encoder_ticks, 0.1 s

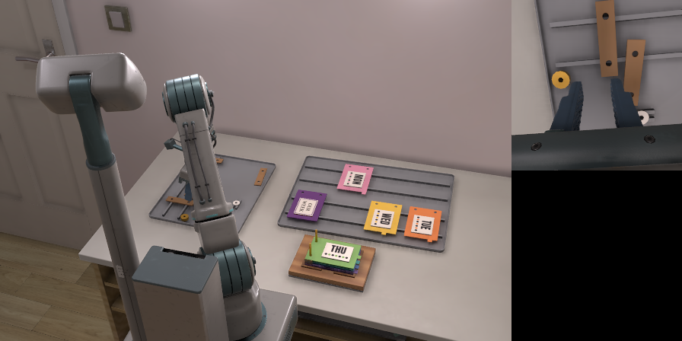R joints -35 35 -9 107 30 36 96, 496 283 70, 0 23 -97, 100 -4 -1, 29. Torso joints 499. Base. Camera -898 -452 1285, 75 28 -59, 31 -95 -6
1651,2448,1946,3267,2395,2453,3135,29,499,0,0,2048

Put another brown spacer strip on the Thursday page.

1631,2503,1960,3197,2413,2449,3159,29,499,0,0,2048
